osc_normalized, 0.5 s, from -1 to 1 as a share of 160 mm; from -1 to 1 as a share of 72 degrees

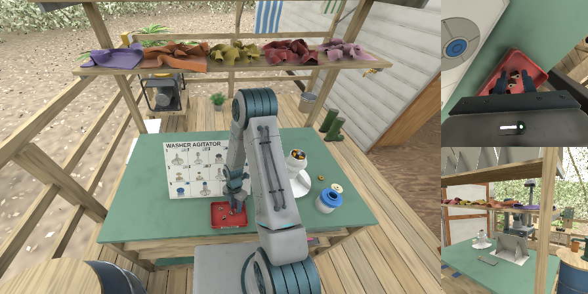R 366 48 29, -30 -8 -95, -66 -70 27, 31. Base. Camera 4 145 825, 70 -4 -71, -6 -100 0

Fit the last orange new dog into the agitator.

[0.012, -0.026, 0.189, -0.001, -0.003, 0.000, 0.43, 0.000, 0.000, 0.000]
